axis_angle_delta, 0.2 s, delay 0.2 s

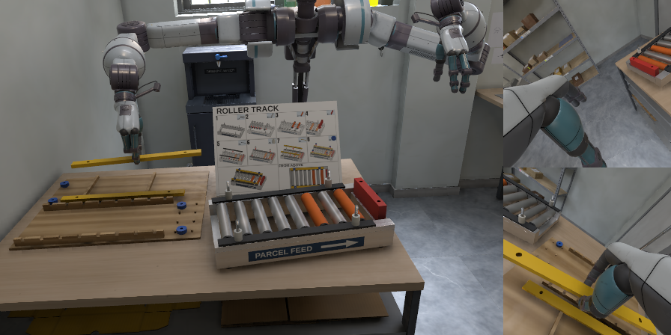R 594 -609 1017, -1 1 -100, 100 4 -1, 9, tips 21 37 153, 24 78 155, 9 55 79. L 525 378 1180, 0 0 -100, -100 0 0, 119, tips 21 14 152, 30 -130 154, 6 -130 154. Base. Camera 1812 -271 1512, -91 1 -42, 4 100 -5

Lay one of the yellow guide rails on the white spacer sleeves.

right position: 7.9 6.9 0.1; rotation: -0.36 -0.50 0.79 0.9; gripper: 0.0; thumb: 0.1 1.2 -0.3; index: 0.2 -1.2 -0.4; middle: 0.0 0.0 0.0
left position: 0.0 0.0 0.0; rotation: -0.92 -0.37 -0.10 0.1; thumb: 0.0 0.0 0.0; index: 0.0 0.0 0.0; middle: 0.0 0.0 0.0
base: 0.0 0.0 0.0
